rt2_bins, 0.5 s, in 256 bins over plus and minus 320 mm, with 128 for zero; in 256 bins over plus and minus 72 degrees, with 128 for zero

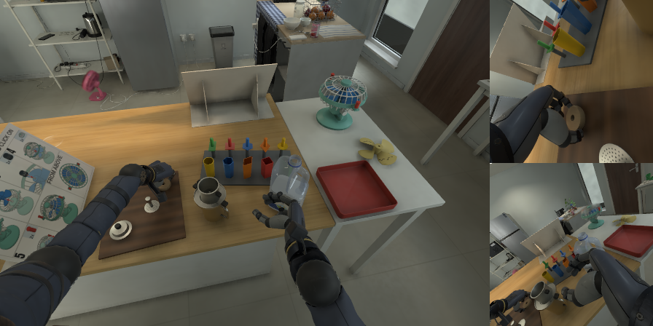R 449 24 1107, 42 80 -42, 88 -47 0, 30, tips 15 24 124, 24 69 125, 6 70 126, -10 40 66, -21 39 59. L 623 414 886, 15 31 -94, -90 44 0, 30, tips 15 -15 124, 15 -75 125, 6 -44 67, -10 -40 59, -21 -40 54. Base. Head 10 48. Camera 128 14 1621, 66 12 -74, 17 -99 0

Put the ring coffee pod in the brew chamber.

0 128 128 128 128 128 128 175 128 128 128 128 128 128 128 128 128 128 128 128 128 128 128 128 128 165 128 128 128 215 128 128 128 128 128 128 128 128 127 128 128 128 128 127 127 128 128 128 128 128
